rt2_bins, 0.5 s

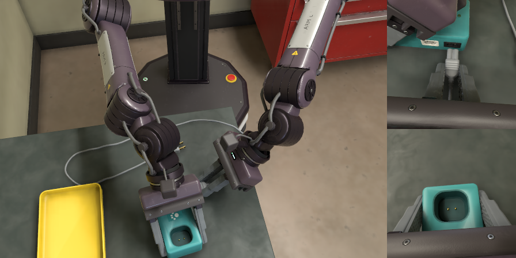R 837 -9 22, 67 21 -72, 30 -96 0, 70. L 718 35 19, 21 -67 -71, -95 -30 -1, 18. Camera 1090 9 786, -56 1 -83, 1 100 0

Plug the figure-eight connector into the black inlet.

0 128 128 128 128 128 128 116 129 127 128 128 128 128 255
